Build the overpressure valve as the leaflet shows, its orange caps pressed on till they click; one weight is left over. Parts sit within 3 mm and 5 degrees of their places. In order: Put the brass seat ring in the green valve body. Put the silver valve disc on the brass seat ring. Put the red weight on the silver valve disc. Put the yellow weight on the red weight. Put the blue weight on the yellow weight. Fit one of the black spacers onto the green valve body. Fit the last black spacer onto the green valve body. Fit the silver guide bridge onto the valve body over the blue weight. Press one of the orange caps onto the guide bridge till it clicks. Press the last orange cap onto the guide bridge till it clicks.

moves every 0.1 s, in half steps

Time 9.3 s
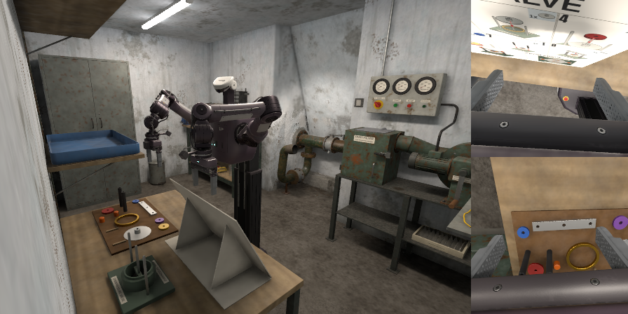C514 R397586558500600500567500425110e397504633 L473586472500600500433499575110e538511508

R500498503 L500498503
R500496503 L500496503
R501488504e501492494 L501488504e493490498
R501476504e499480496 L501476504e494476499
R501466504e501468494 L501464504e493466498
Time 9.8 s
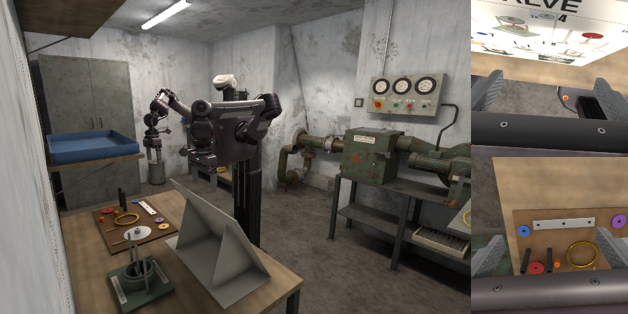C514 R397582558500600500567500425110e397501633 L473582472500600500433499575110e538508508

R501460504e501462494 L501458504e492460499
R500452503e503458495 L501450502e490456500
R500448503e503458495 L501448502e490456500
R500452503e503458495 L501450504e492458499
R503458503e501460494 L501456504e492458499
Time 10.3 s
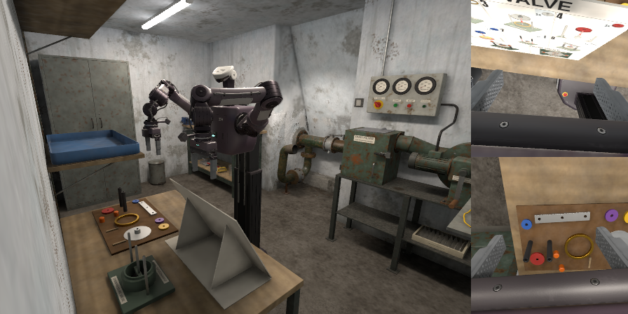C514 R397569558500600500567500425110e398489633 L473569472500600500433499575110e538496509

R501458504e501462494 L501458504e492458499
R500462503e501464494 L501460504e492460499
R500460503e501464494 L500460503e492462499
R501460504e501464494 L500460503e490462498
R501462504e501464494 L501462504e493462498
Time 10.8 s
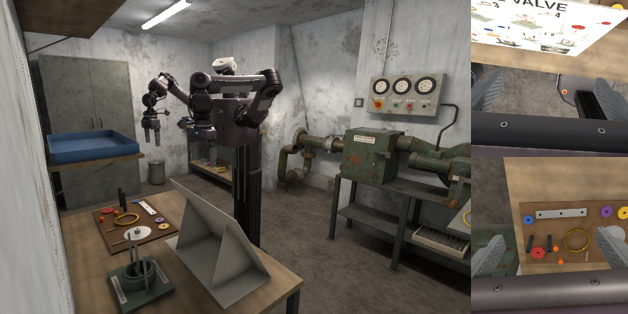C514 R397559558500600500567500425110e398478633 L473559472500600500433499575110e538485509

R501462504e501464494 L501460504e492462499
R501462504e501464494 L501460504e492462499
R500460503e501464494 L501460504e492462499
R500464503e499464493 L501462504e492462499
R501462504e501462494 L500460503e490460498
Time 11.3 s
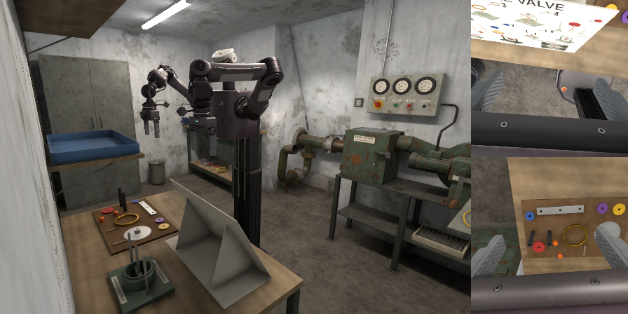C514 R397548558500600500567500425110e398468633 L473548472500600501433499575110e538475509

R501458504e501462494 L500458503e490460498
R500456503e501462494 L501456504e492460499
R501460504e501462494 L501458504e492460499
R501462504e501462494 L501460504e492460499
R501466504e499464493 L501466504e492462496
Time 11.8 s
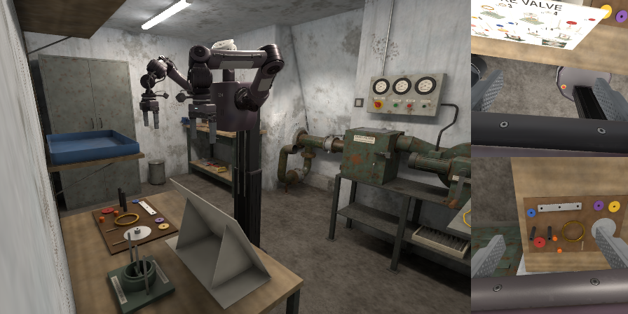C514 R397536558500600500567500425110e398456633 L473537472500600500433499575110e538463509

R500474503e496470493 L501474504e492468496
R500486503e498484494 L500486503e492482496
L500494503
hold
hold
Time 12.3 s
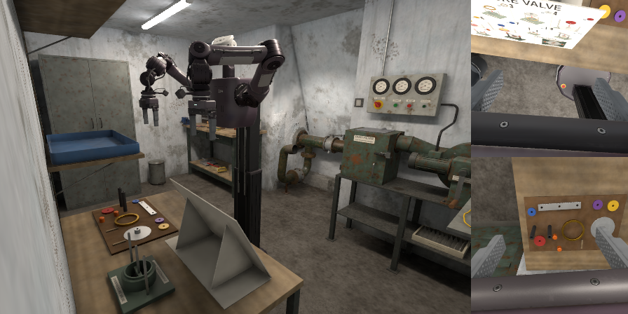C514 R397534558500600501567500425110e397452633 L473535472500600501433499575110e538459508

hold
hold
hold
R505502503499500498500
R511508501497498497500
R517514499496494493500e485522494
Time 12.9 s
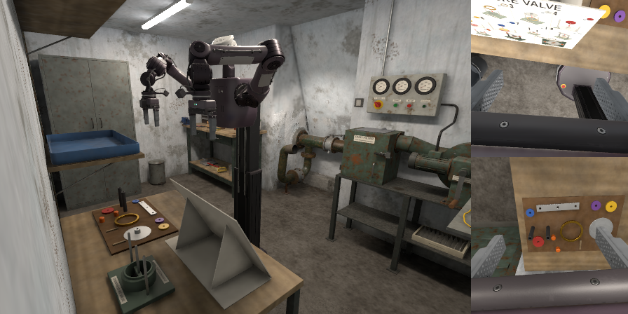C514 R398535558501600500567499426110e397453633 L473534472500600500433499575110e538459508

R522520498495492491500e478534495
R527524496494492489500e473542499
R533524493491492486500e469548500
R535524492489492483500e467554504
R536526494486492483500e466562510
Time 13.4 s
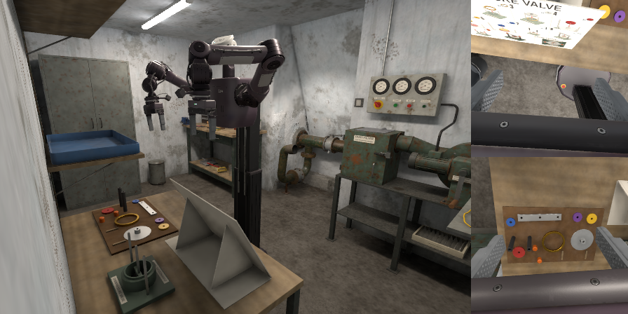C514 R406542555513599493572486432110e389464635 L473534472500600500433499575110e538459508

R536524494484494484500e466572512
R531520493483496483500e467576517
R523518494480498482500e471580521
R513514497479502484500e474584532
R504512502480506485500e479584538
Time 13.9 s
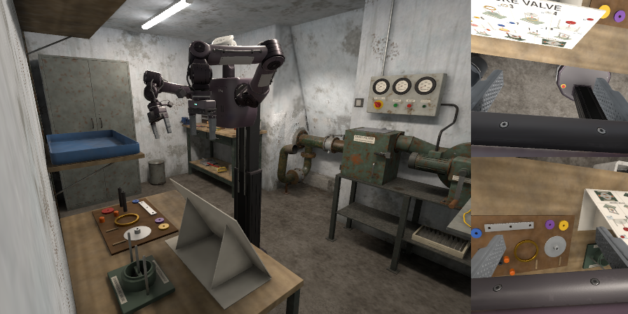C514 R413547553529593477570464438110e380486642 L473534472500600501433499575110e538459508

R494512505480510488500e486582543
R481512508481512490500e494578546
R469512515482516494500e497574549
R461512522485518497500e503570554
R452514527486520499500e509566558
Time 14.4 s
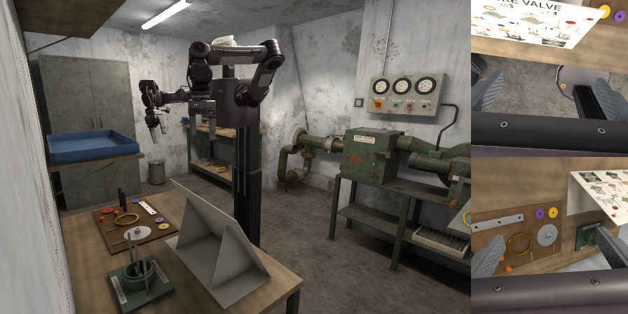C514 R407551555531585458558448437110e378507656 L473534472500600501433499575110e538459508

R446516532488520502500e513556559
R445518537491520505500e515544555
R445516540494522508500e516534554
R446516542496520508500e517528548
R449516545498518510500e517522543
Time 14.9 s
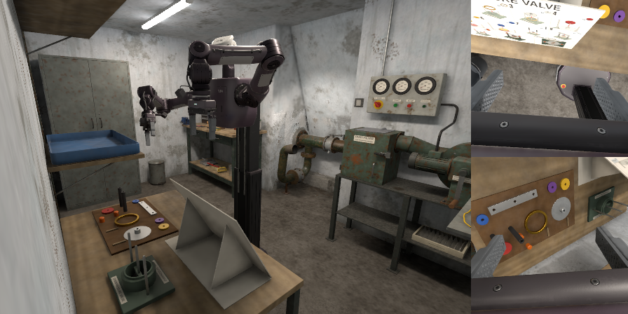C514 R391556565518583447548445431110e382518673 L473534472500600500433499575110e538459508

R455514543500516510500e515516537
R459510539500514510500e514512533
R468508534502512509500e511510522
R474506529501508507500e508506516
R484504521501506504500e506504511
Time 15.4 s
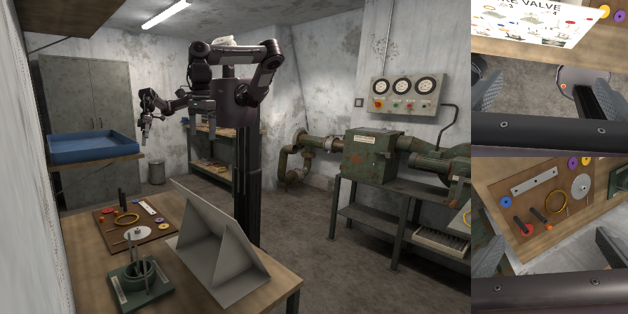C514 R380559575504584446543450425110e386521682 L473534472500600500433499575110e538459508

R490502513
R497500505500502503500
hold
R504498502500500500500
hold
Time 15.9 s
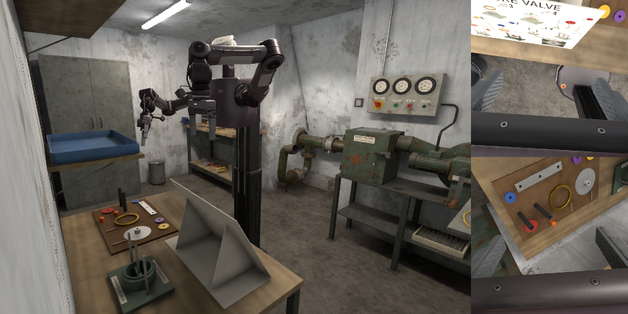C514 R379560576502584446543450424110e387521684 L473534472500600500433499575110e538459508

hold
hold
R502498499498498501500
R502500493497496503500e501516489
R502500490494496505500e505526488
R503500487492494506500e508530491
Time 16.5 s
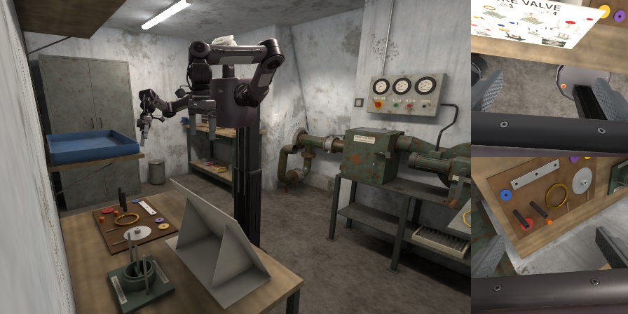C514 R379560574501582443546449427110e388524683 L473534472500600500433499575110e538459508

R501500486491492508500e510534490
R499502486488494507500e516542492
R495504488488496507500e521548491
R491506492488496510500e526552491
R485510497489498512500e533554496
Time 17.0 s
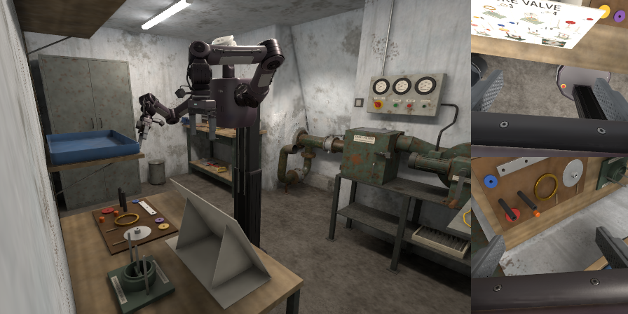C514 R378561571499577436553446435110e393535682 L473534472500600500433499575110e538459508

R477516506489502512500e540556498
R470522520492506512500e549560503
R464532535495508512500e558558507
R458542550497512513500e564554512
R455552568502516512500e570550515
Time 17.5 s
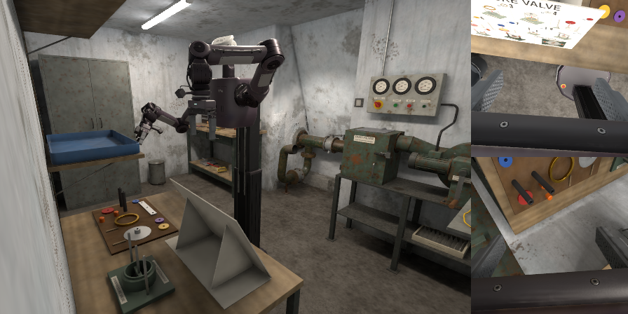C514 R367570579485571432555449434110e408551685 L473534472500600501433499575110e538459508

R455560587508518509500e575544519
R459568604512520508500e577536522
R463576621518522509500e581528526
R473578637524522507500e581520526
R483576649527520504500e580512525
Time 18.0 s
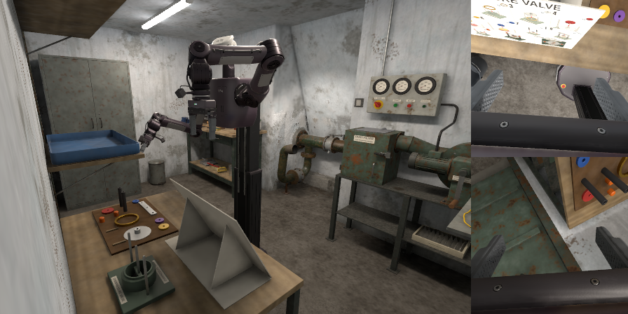C514 R357590612468579448544464418110e431560692 L473534472500600500433499575110e538459508

R495574654528520503500e577504527
R506566655528518500500e573498525
R515556651530516499500e565494522
R521546641529514497500e558492520
R525534627526512497500e548490517
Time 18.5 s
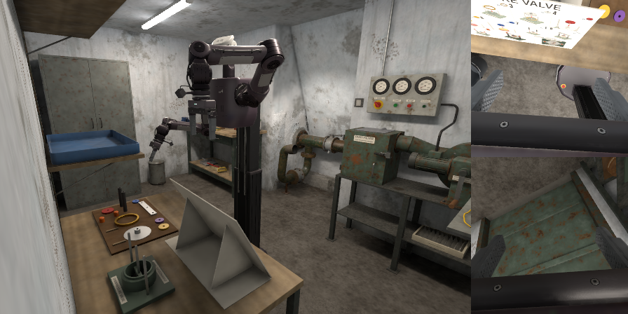C514 R360607653463590477530488406110e452559699 L473534472500600500433499575110e537459508

R525524609523510497500e540488514
R523518585519508498500e532490510
R518512563513506497500e522494508
R512506537507504499500
R504500515
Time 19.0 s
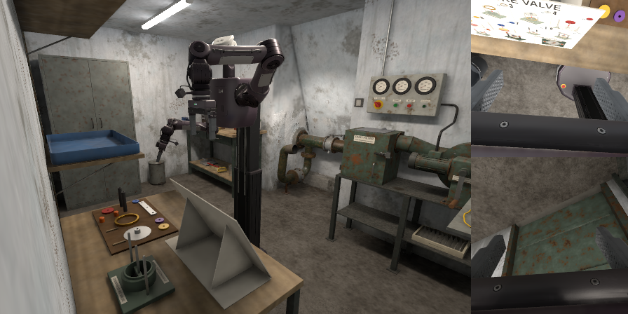C514 R365611672464593491525500403110e461556702 L473534472500600500433500575110e537459508

R503498503502500499500
hold
hold
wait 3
R503498500
hold
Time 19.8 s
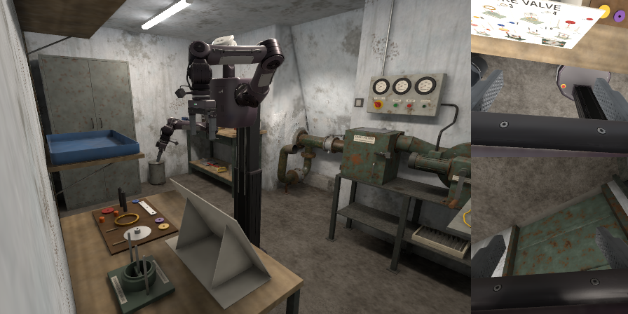C514 R365610672465593491525500403110e460556702 L473534472500600500433499575110e537459508

hold
hold
B502504505
B505512516
B508522530
B511532543
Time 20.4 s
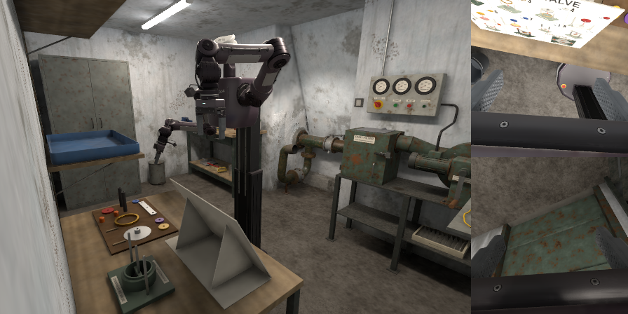C514 R364611657466593488531499405110e458556695 L484534466500600500429500570110e544459505

B514540554
B516547563
B517551569
B518554572
B518554573
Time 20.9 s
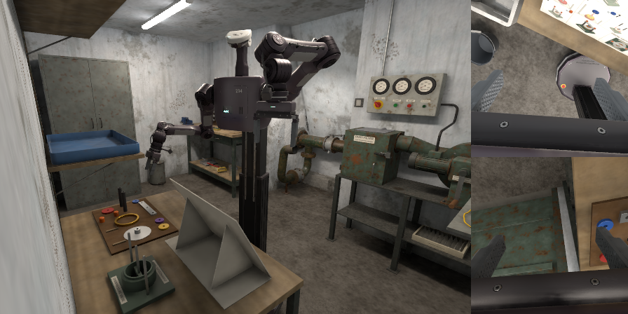C514 R374610593469593480554500416110e455556658 L540534439500600500413499550110e585459494

B517553571
B516550567
B515545561
B513538552
B511530541
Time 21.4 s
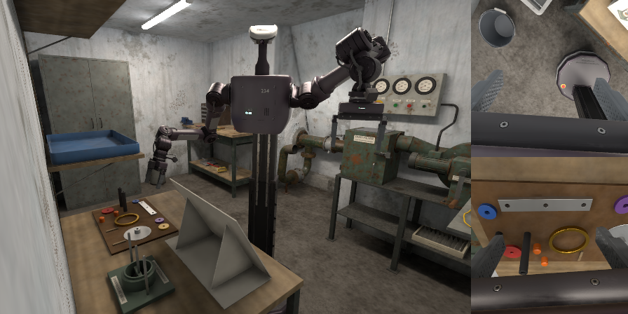C514 R398610541474593474572501431110e461556620 L595535429499600500404499528110e628459494

B508520528
B504510514
B504504508
B513505514
B525510527
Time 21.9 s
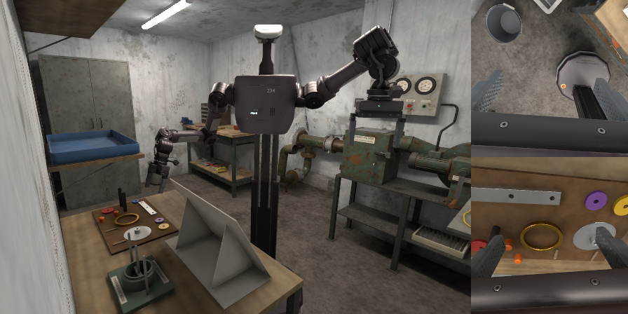C514 R403611527477593471577499436110e463556609 L606533429500600499402500522110e638459494

B534515536
B535516537
B528513530
B515507517
hold
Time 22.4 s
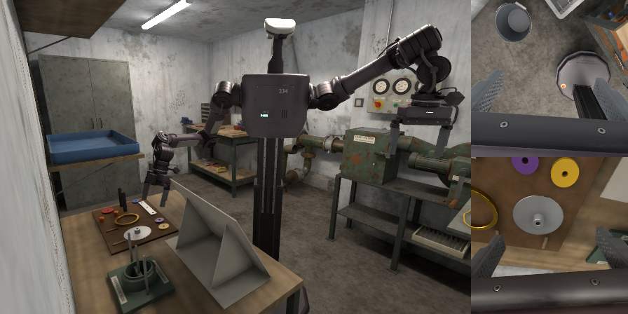C514 R414610494479593471583501444110e463556583 L627536416499600501401499511110e650459489

hold
hold
hold
hold
hold
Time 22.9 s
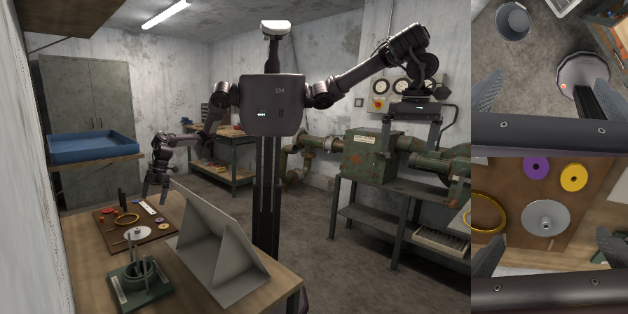C514 R412610497480593470583500444110e463556584 L625534420500600500401500512110e649459489

hold
hold
hold
L498496508
E491503
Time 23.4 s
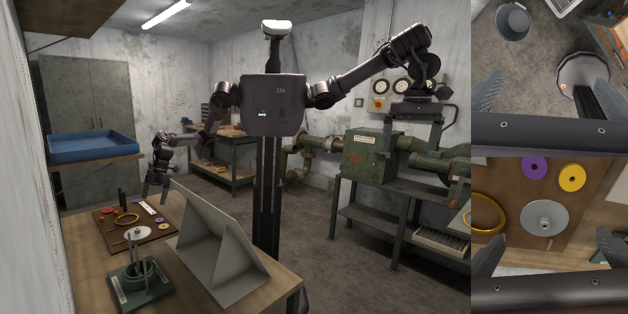C514 R412610498480593470583500444110e463556584 L625534420499600500401499512110e650459490

R500500496 E468509
E436519
E403529
E378536
E363540
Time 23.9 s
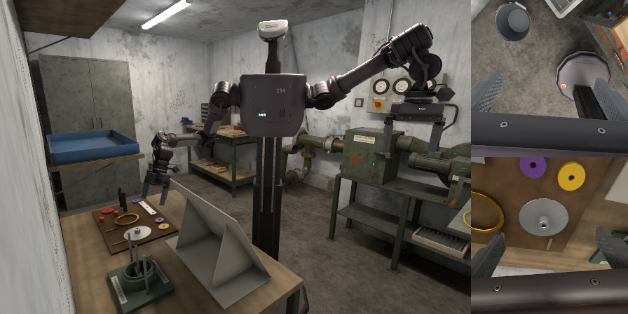C514 R412610497479593470583500444110e463556583 L625534420499600500401499512110e650459489

E363540
E376537
E401529
E436519
hold
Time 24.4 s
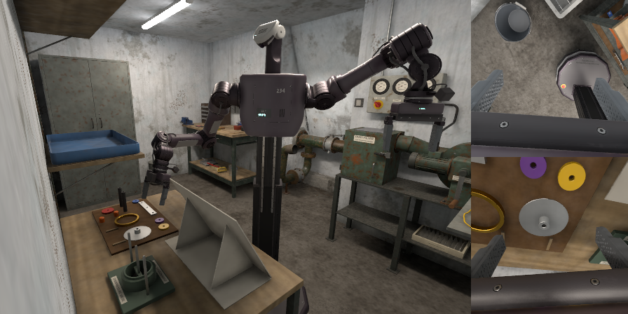C514 R412610497480593470583500444110e463556583 L625534419500600500401500512110e649459489

hold
hold
hold
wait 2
R492490505496498502500
R479480508492496505500
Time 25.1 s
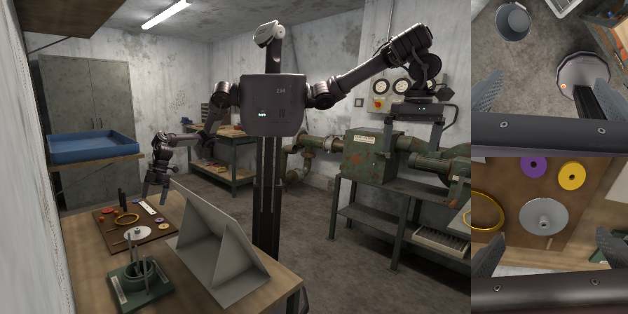C514 R412610497479593469583500445110e463556584 L625534420500600500401499512110e650459489

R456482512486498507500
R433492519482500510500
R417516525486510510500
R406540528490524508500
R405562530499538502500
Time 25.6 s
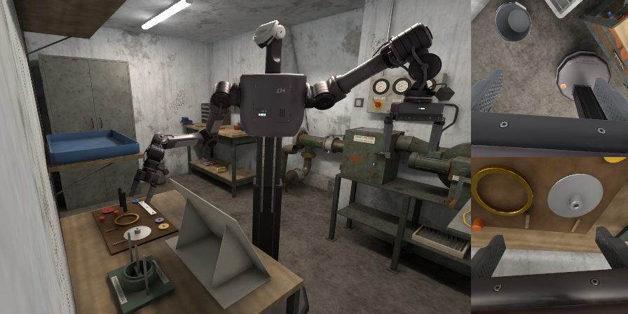C514 R393612502470586460579499439110e466556586 L625534420499600500401499512110e650459489

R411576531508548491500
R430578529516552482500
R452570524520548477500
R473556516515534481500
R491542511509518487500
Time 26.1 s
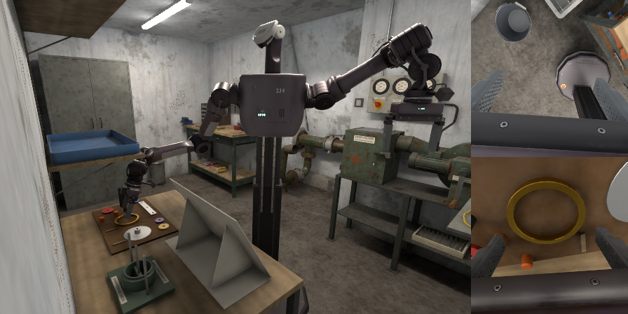C514 R375631508472595484548500412110e455560570 L625534419500600500401500512110e650459489

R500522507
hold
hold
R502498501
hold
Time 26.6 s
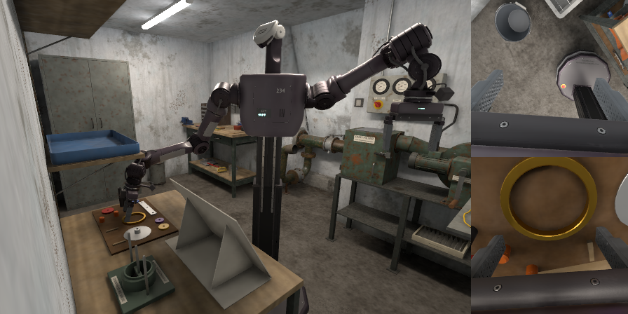C514 R375634509474595486545500411110e454560568 L625534420500600500401499512110e650459489

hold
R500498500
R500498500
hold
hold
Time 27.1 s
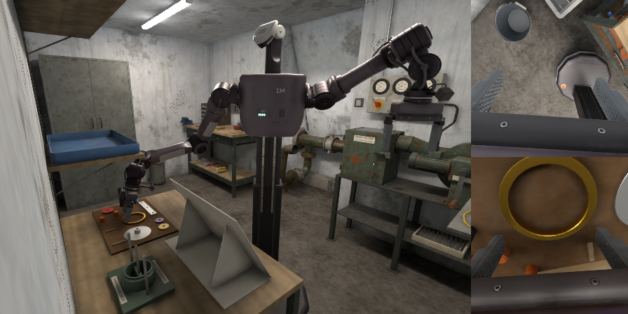C514 R375634509474595486545500411110e454560568 L625534420500600500401500512110e650459489

R522498510
R540500519
R535508520
R520514513
R511522505
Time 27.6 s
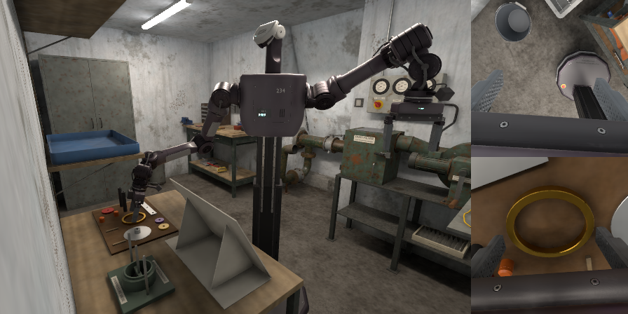C514 R382637512474595486545500411110e459561572 L625534420499600500401499512110e650459489

R503522499
R499514502
hold
hold
R502498501500500500460
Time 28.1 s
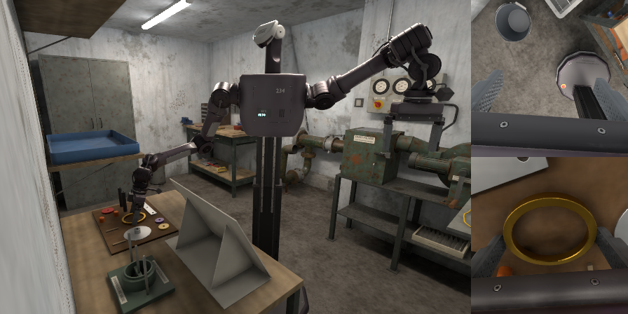C514 R382639512474596486545500411110e459561572 L625534420500600500401500512110e650459489

R502500501500500500460
R500500500500500500460
hold
hold
R501498503500502500490
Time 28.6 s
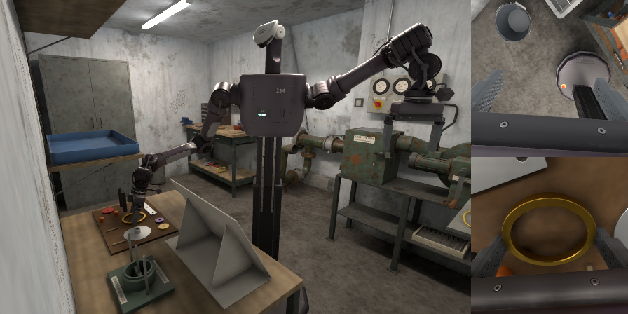C514 R382640512474596487545500411105e459561572 L625534420500600500401500512110e650459489

R501498503500502500490
R501498503500500500490
hold
hold
hold
hold
R502498501
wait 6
R503476502
R503454502
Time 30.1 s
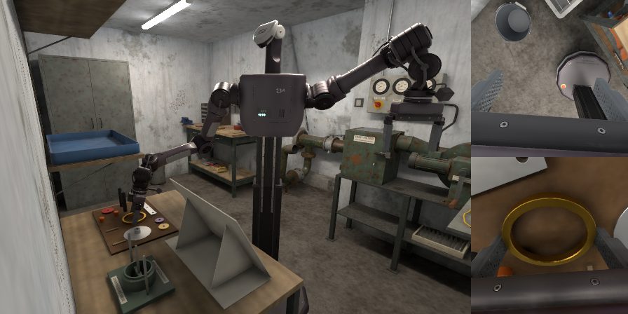C514 R382639512474596487545500411105e460561572 L625534420500600500401500512110e650459489

R509438496498506503500
R524428492497512505500
R545416479496522510500
R562408466496530514500
R571406455495532518500
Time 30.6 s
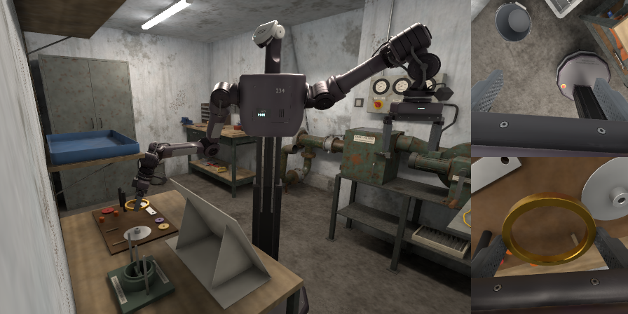C514 R391618508465593489530500405105e470565572 L625534420500600500401500512110e650459489

R572408446495530518500
R573412438495524516500
R570418428495518516500
R563426419498508515500
R557434411499500513500
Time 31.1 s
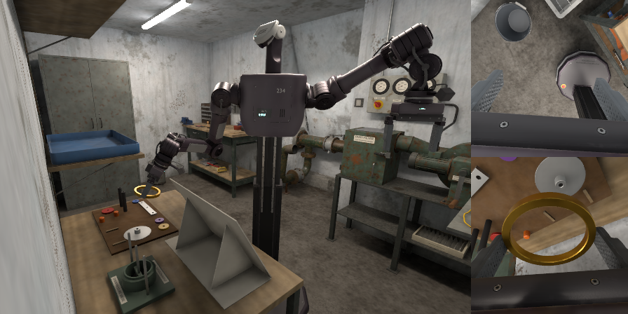C514 R410595489449586495510500401105e471566570 L625534420500600500401499512110e650459489

R552440400498492511500e451510428
R547448393499486509500e459510412
R542456387498482506500e464506401
R536464381498482503500e468498394
R532476376498484499500e475492387
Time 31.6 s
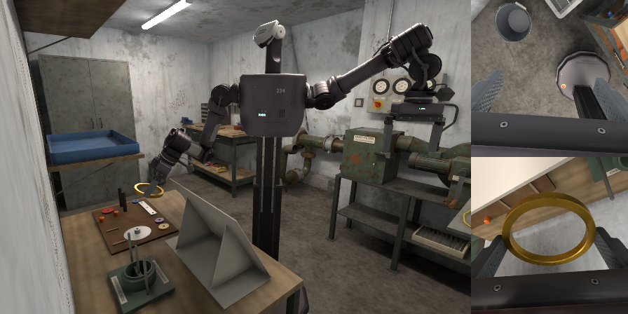C514 R423582458444582487522500402105e460567547 L625534419500600500401500512110e650459490

R526488377500490496500e480484383
R520506383501504491500e487476383
R512524392501518484500
R506542409501536477500
R502556426500552474500
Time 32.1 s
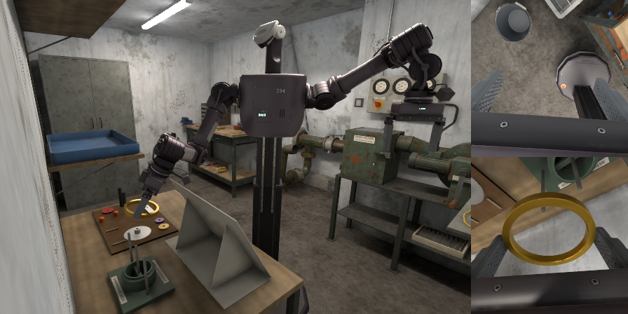C514 R427586427453588495511500401105e458560515 L625534419500600500401500512110e650459490

R499562445497558475500
R497560460495556478500
R499550476495546482500
R500536488494532487500
R501520498495518492500
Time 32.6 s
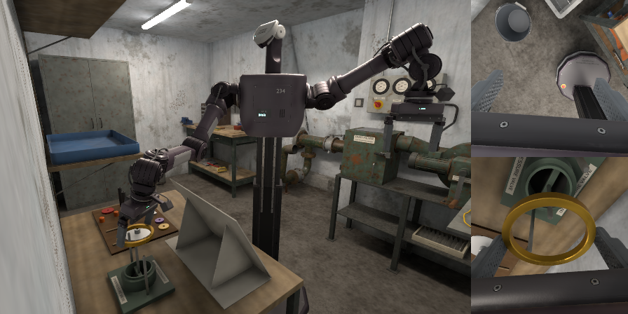C514 R426601416471595511465500406105e460551499 L625534419500600500401500512110e650459490

hold
hold
hold
hold
R501500503
hold
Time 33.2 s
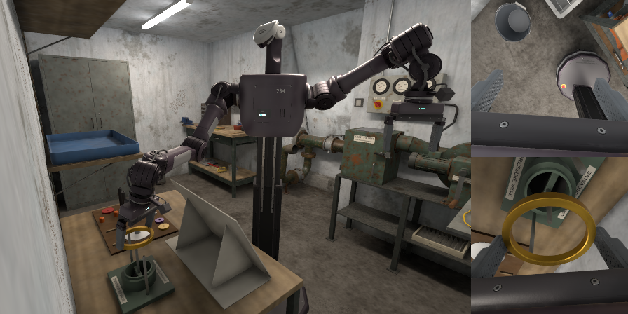C514 R426602416473596511463500407105e460551499 L625534420499600500401499512110e650459490

R500498504
R500496504
hold
hold
R498510503
